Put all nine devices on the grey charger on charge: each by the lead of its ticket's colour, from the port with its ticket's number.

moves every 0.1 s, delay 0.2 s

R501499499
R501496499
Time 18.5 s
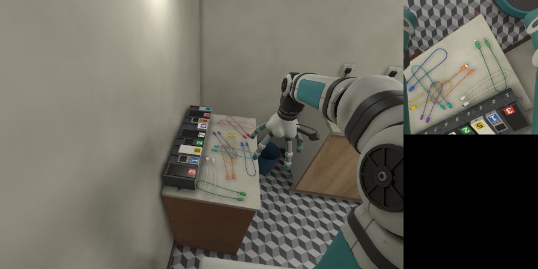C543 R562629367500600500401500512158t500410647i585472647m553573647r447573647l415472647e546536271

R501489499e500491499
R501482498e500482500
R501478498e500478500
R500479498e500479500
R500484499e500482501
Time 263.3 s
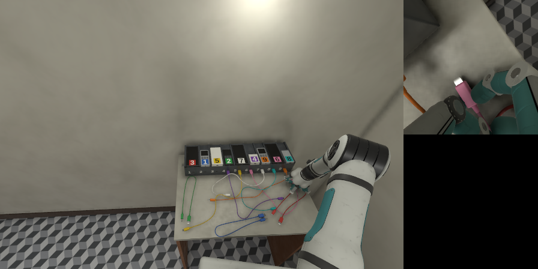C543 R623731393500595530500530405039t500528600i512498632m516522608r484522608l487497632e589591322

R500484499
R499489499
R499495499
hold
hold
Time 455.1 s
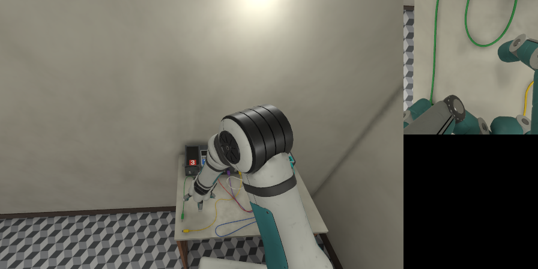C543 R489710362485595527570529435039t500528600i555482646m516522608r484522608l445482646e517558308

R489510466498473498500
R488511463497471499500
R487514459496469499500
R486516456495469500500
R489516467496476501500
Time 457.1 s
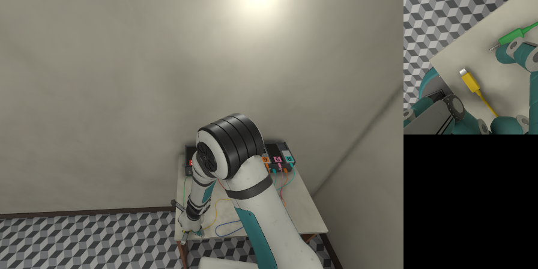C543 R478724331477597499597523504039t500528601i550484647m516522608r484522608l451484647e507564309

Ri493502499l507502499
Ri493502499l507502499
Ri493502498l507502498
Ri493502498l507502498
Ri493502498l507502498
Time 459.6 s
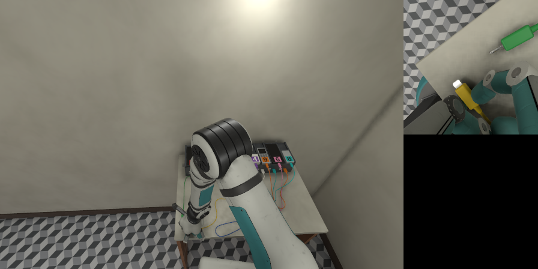C543 R478730331477597499597523504039t500528601i512498631m516522608r484522608l487498631e505570313

R501492499
R501495499
hold
hold
Rm497496502r503496502
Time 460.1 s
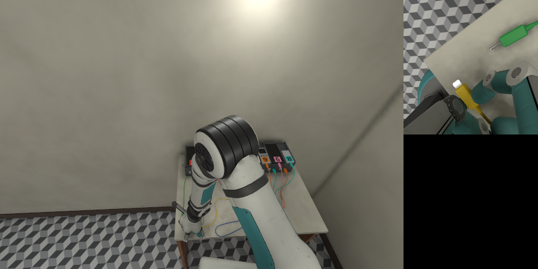C543 R478727331477597499597523504039t500528601i512498631m516522608r484522608l487498631e506567311

Rm495493503r505493503
Rm499499506r502498505
Rm505507509r495507509
Rm507510509r493510510
Rm506509508r493509509
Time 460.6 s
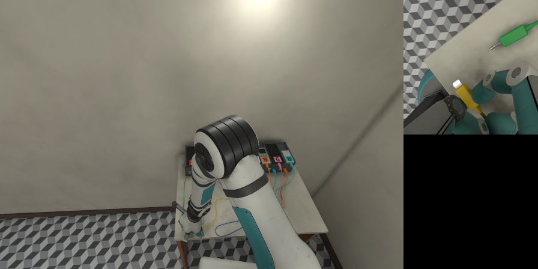C543 R478727331477597499597523504034t500528601i512498631m514520614r486519613l487498631e506567311

Rm504506507r495506507
Rm503504506r497504506
Rm503503506r497504506
hold
hold
R500497499m501502503r499502503
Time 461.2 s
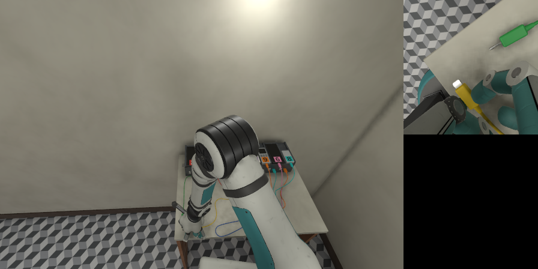C543 R478727331477597499597523504053t500528601i512498631m522530627r478531627l487498631e506567311

R500496499m501502503
R501497499t500500499m501502503r499502503
Rt500499498m502502503r499502503
Rm502502503r499502503
Rm502502503r498502503
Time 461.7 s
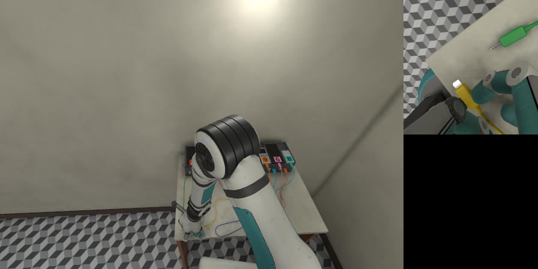C543 R478726331477597499597523504057t500528600i512498631m524533631r476533631l487498631e506566311

Rt500500501m497497502r502496502
Rm497497502r502496502
Rm497497502r503496502
Rm497495500r503496501
Rm496495500r504495500
Rm496494499r504495499
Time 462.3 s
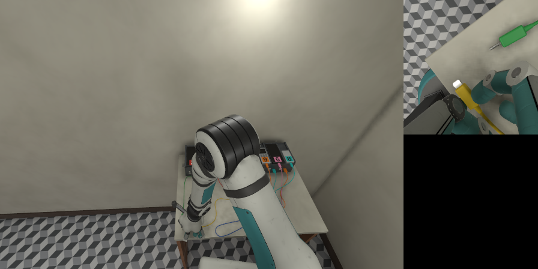C543 R478726331477597499597523504053t500528600i512498631m522531635r478531635l487498631e506566311

Rt500500499m496494499r504494499
Rm496494499r504494499
Rm496494498r504494499
hold
hold
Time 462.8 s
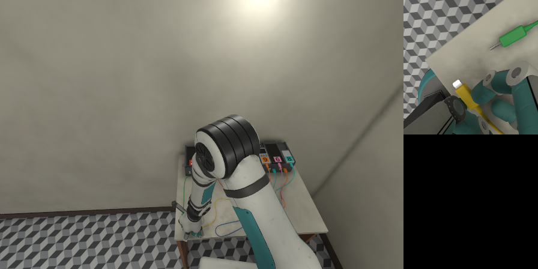C543 R478726331477597499597523504040t500528599i512498631m517523634r483522634l487498631e506566311

Rt500500501m497496501r503496501
hold
Rm496495498r505494497
Rm495494496r505493495
Rm495494495r505493495
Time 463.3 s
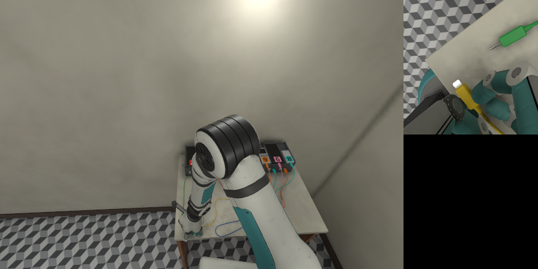C543 R478726331477597499597523504032t500528600i512498631m513518634r487518635l487498631e506566311

Rt500500499m496494497r504494496
Rm496494497r504494496
Rm496494497r505495496
hold
hold
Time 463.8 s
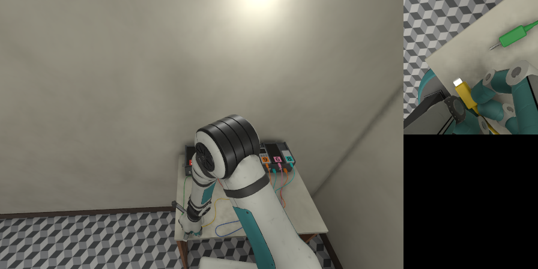C543 R478726331477597499597523504021t500528599i513497631m509511630r491510630l487497631e506566311

R500495508501504501500t500500501
R499490519503508502500
R498484532506514503500
R499479542507519503500
R505479543506523503500
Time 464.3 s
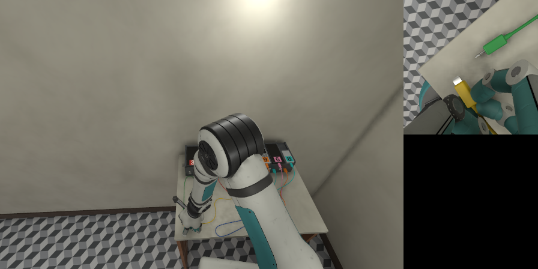C543 R478723337476597504597524496020t500528600i513496631m509510630r491510630l487496631e508565311

R513481539505524502500
R519484532504524501500
R522487527503524501500
R523489524501523503500
R523489522501522503500
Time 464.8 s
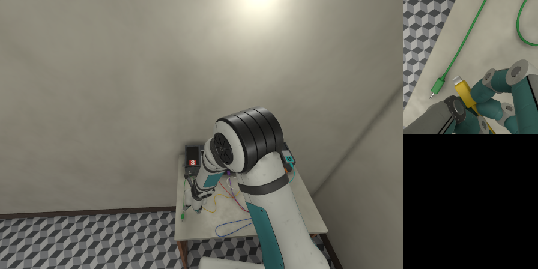C543 R485713360479595524584530454020t500528600i513496631m509510630r491510630l487496631e516560310

R523490521501521499500
R522490521501520495500
R522491521501520498500
R522491521500521503500
R523492522500521505500
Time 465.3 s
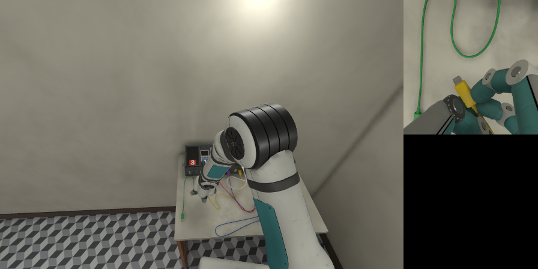C543 R498709372491594532559531425020t500528600i513496631m509510630r491510630l487496631e521558310

R523493523501520506500
R523496525500519505500
R522499528500519504500
R521503531500518504500
R520506532500517504500
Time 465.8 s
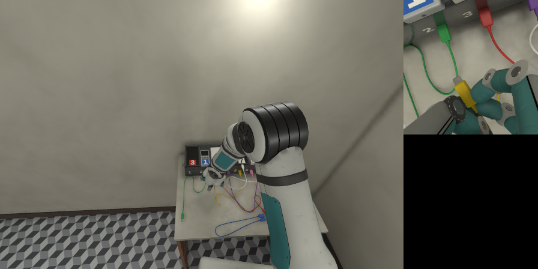C543 R510707386495593535523535409020t500528600i513496631m509510630r491510630l487496631e527560314

R517505527500513503500
R512503519501508502500
R507501509501504501500
hold
hold
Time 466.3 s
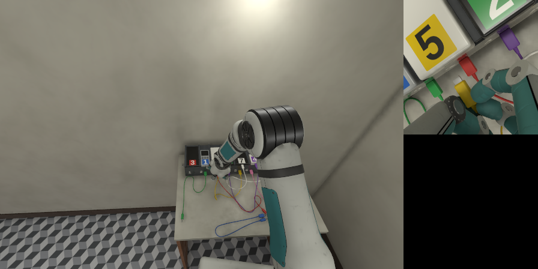C543 R517710398498593536502536407020t500528600i513496631m509510630r491510630l487496631e530566320

hold
R500499503
R500499507
R500499507500500501500
R500499505
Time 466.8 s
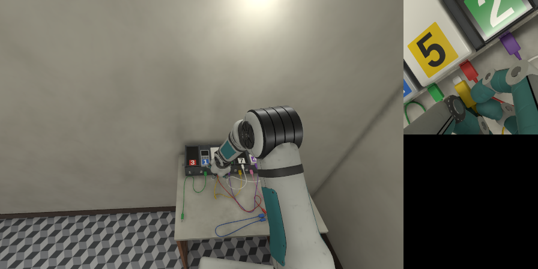C543 R517710400498593536502536407020t500528600i513496631m509510630r491510630l487496631e530567321

R501499503
R501498503
R500498504
R500499505
R500499506
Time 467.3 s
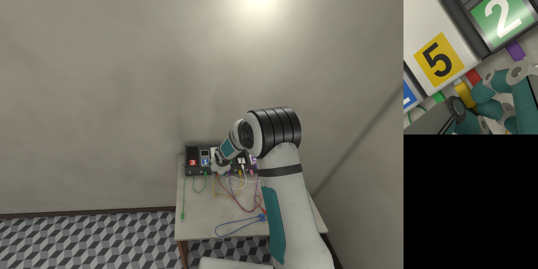C543 R517710402497593536502536407020t500528600i513497631m509510630r491510630l487497631e530568322

R500498506
R500498506
R500498506
R500498508
R500498509
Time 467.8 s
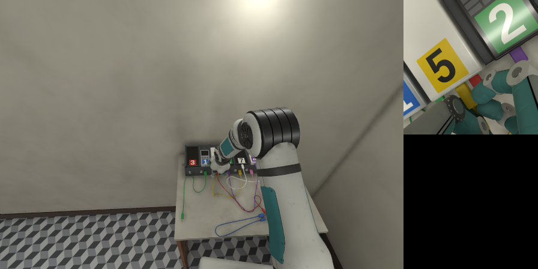C543 R517710404497593536502536407021t500528600i513498631m509511630r492511630l487498631e530569323

hold
hold
R500498503
R500499500i496500498m498497498r502497498l504500498
R500499500t500500499
R500499500
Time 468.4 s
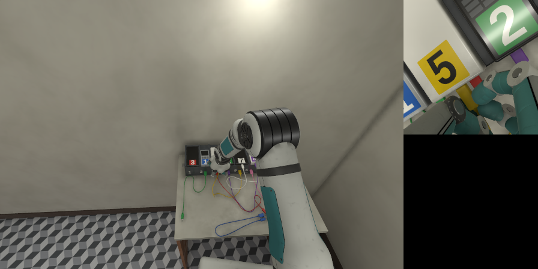C543 R517710404497593536502536407022t500528600i513498631m509512630r492512630l487498631e530569323

Ri496501497l504501497
hold
Rt500500501i502499500m501502500r499502500l498499500
hold
Rt500500499
Rt500499499i504498503m503504503r497503503l496499503
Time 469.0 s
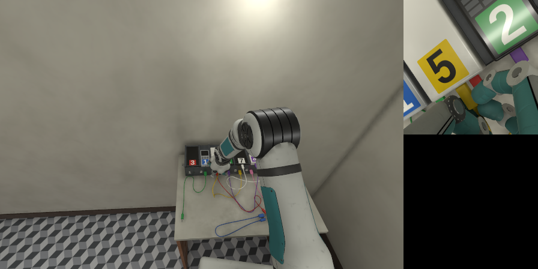C543 R517710404497593536502536407023t500528599i513498631m510512630r491512629l487498631e530569323

Ri504498503r497503503l496498503
Rt500500499i504498503m502504503r497503503l496498503
Ri504498503m502504503r498504503l496497503
Ri504498503m502504503r498504503l496497503
Rt500500501i504498503m503504502r498504503l496498503
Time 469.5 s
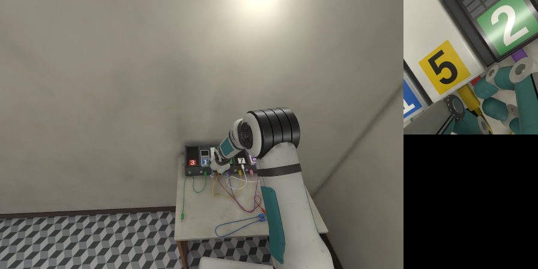C543 R517710404497593536502536407029t500527598i518495634m512517633r488516632l482496634e530569322

Rt500500502i504498502m503504502r497504502l496498502
Ri504498502m503504502r497504502l495498502
Ri505498502m503504502r497504502l495498502
Rt500500499i505498502m503504502r497504502l495498502
R501498499t500501500i520493506m512517506r488517506l480493506
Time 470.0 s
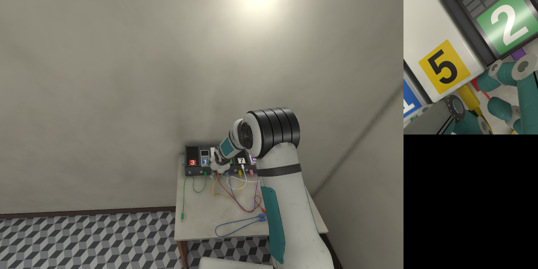C543 R517710404497593536502536407038t500528600i524493638m516523636r484522636l476492637e530569322

R501495496i520493506m512517506r488517506l480493506
R501491492t500500501i520492505m513517505r487517505l480493505
R501483488i521492503m512516502r488516503l479491503
R501476484i521493501m510513502r490513502l479492501
R502470482i520494500m508511502r492511502l481494500
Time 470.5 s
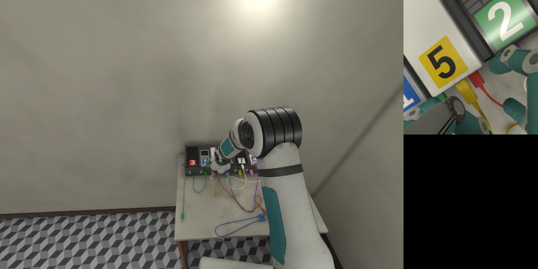C543 R517708402497593536502536407066t500528600i543486644m528539643r472538643l457486644e530567321

R502468483i514496500m506508502r494509502l487496501
R501471487i509497501m505507501r495507501l492498501
R501476491i506498501m505507501r495507501l494499502
R501486496i506498501m505506501r495507501l494498501
Ri506498501m504506501r495506501l494498501
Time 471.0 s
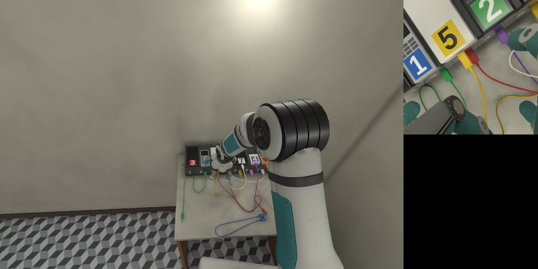C543 R517692394497593537502537407094t500528600i569477646m541556646r460556646l432478646e532553308

Ri506498500m504506500r495506500l493498500
R501499499i506498500m504506500r495506500l493498500
Rt500497514i487504499m493490499r507490499l512504499
Rt500481539i458514481m475465481r526465481l542514481
Rt500474543i450516464m470458464r531458464l549516464
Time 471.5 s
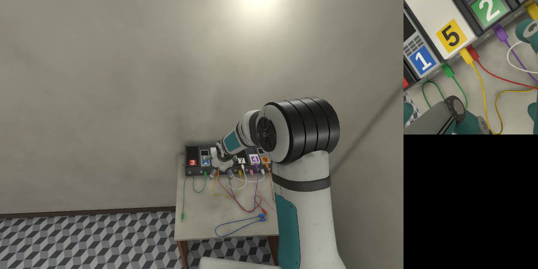C543 R517690393497593536502536407110t500528600i578475647m547565647r452565647l423475647e532553307

Ri465512466
Rt500486512r508489478
Rl503501493
Ri499500495m499499495r501499495l502500496
Rt500499501l501500497
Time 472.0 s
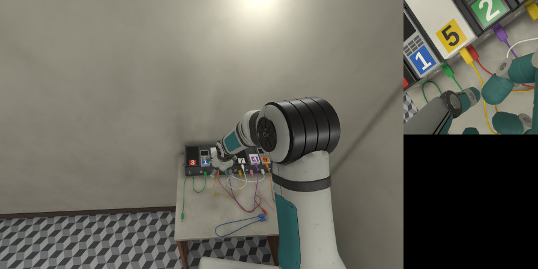C543 R517690393497593536502536407022t500502645i527491612m517523612r484523612l473491612e532553307

hold
Rt500508493i492503503l508503503
Rt500521480i492503503l508503503
Rt500520479i502500507l498500507
Rt500516479i507498508l493498508
Rt500509481i508497509l491497509
